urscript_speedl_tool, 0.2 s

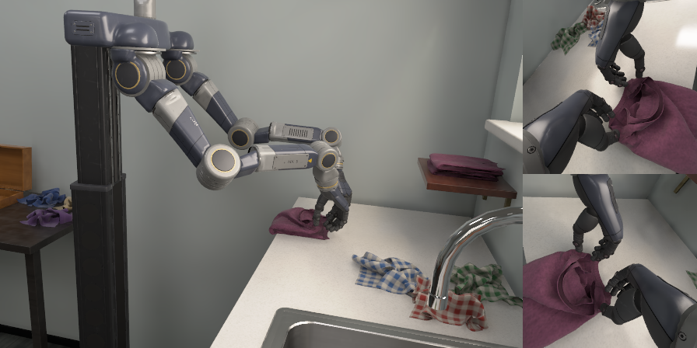R 204 483 1294, -32 94 8, 87 26 42, 22, tips 15 28 124, 21 66 125, 4 65 125, -13 66 122, -28 68 109. L 231 483 1404, -32 95 8, -57 -25 78, 23, tips 15 -28 124, 21 -66 125, 4 -65 125, -13 -66 122, -28 -69 109. Base. Camera 1442, 1 25 97, 100 -5 0

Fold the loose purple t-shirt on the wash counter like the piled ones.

speedl(in_tool([-0.001, -0.002, -0.010, -0.02, -0.03, 0.00]), a=5) # right
rq_move(197) # right
set_thumb([0.000, 0.000, 0.000]) # right
set_index([0.000, 0.000, 0.000]) # right
set_middle([0.000, 0.000, 0.000]) # right
set_ring([0.000, 0.000, 0.000]) # right
set_little([0.000, 0.000, 0.000]) # right
speedl(in_tool([-0.001, 0.001, -0.010, 0.04, -0.01, 0.00]), a=5) # left
rq_move(193) # left
set_thumb([0.000, 0.000, 0.000]) # left
set_index([0.000, 0.000, 0.000]) # left
set_middle([0.000, 0.000, 0.000]) # left
set_ring([0.000, 0.000, 0.000]) # left
set_little([0.000, 0.000, 0.000]) # left
set_base([0.000, 0.000, 0.00])
